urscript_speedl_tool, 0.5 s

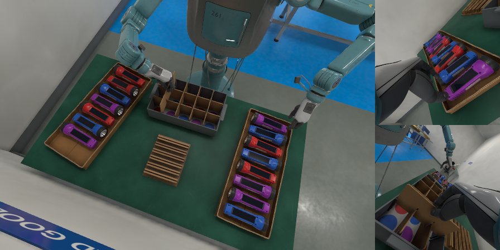R -55 718 470, 18 98 -7, 94 -19 -29, 0, tips 15 40 124, 21 53 125, 4 53 125. L 493 757 331, -1 100 0, 37 0 93, 27, tips 15 -18 124, 15 -76 125, 6 -44 74. Base. Camera 1642, 4 93 38, 100 -5 0

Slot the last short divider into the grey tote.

speedl(in_tool([0.002, -0.017, 0.097, 0.00, 0.00, 0.00]), a=5) # right
rq_move(255) # right
set_thumb([0.000, 0.000, 0.000]) # right
set_index([0.000, 0.000, 0.000]) # right
set_middle([0.000, 0.000, 0.000]) # right
speedl(in_tool([0.000, 0.000, 0.000, 0.00, 0.00, 0.00]), a=5) # left
rq_move(182) # left
set_thumb([0.000, 0.000, 0.000]) # left
set_index([0.000, 0.000, 0.000]) # left
set_middle([0.000, 0.000, 0.000]) # left
set_base([0.000, 0.000, 0.000])
